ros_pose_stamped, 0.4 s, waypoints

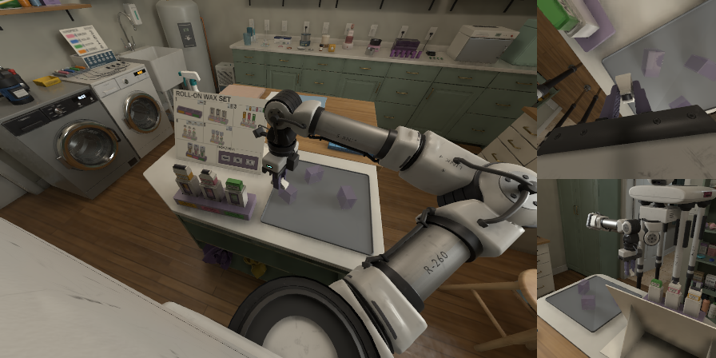R 590 127 162, 0 -1 -100, 98 -20 0, 23. Base. Camera 244 28 564, 63 24 -74, 36 -93 0
pose: {position: {x: 0.5902, y: 0.1266, z: 0.1620}, orientation: {x: 0.773, y: 0.634, z: -0.003, w: 0.003}}
gripper: {position: 0.0230}
base: {forward: 0.0000, left: 0.0000, turn_left: 0.000}

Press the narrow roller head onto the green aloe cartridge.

pose: {position: {x: 0.5570, y: 0.2341, z: 0.1823}, orientation: {x: 0.691, y: 0.723, z: -0.002, w: 0.003}}
gripper: {position: 0.0121}
